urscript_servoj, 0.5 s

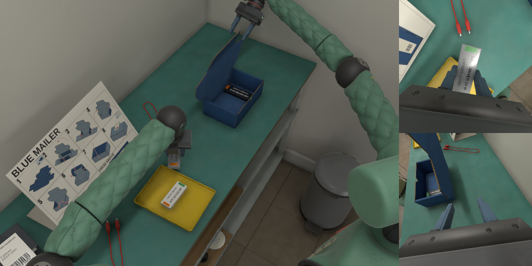R joints 83 38 -59 45 115 -104 -91, 991 -415 167, -11 73 -68, 97 23 9, 54. L joints 92 47 -84 120 88 -86 33, 688 125 110, 16 -13 -98, -64 -77 0, 39. Torso joints 460. Base. Camera 36 543 1127, 50 -40 -77, -62 -79 1
servoj([1.4434, 0.6634, -1.0229, 0.7818, 2.0101, -1.8164, -1.5920]) # right
rq_move(129) # right
servoj([1.6032, 0.8275, -1.4621, 2.0958, 1.5332, -1.5005, 0.5718]) # left
rq_move(165) # left
set_torso([0.460])
set_base([0.000, 0.000, 0.0000])

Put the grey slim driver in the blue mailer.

servoj([1.4406, 0.6660, -1.0222, 0.7879, 2.0108, -1.8136, -1.5908]) # right
servoj([1.6186, 0.5792, -1.4822, 1.9672, 1.4564, -1.5484, 1.0228]) # left
rq_move(187) # left
set_torso([0.462])
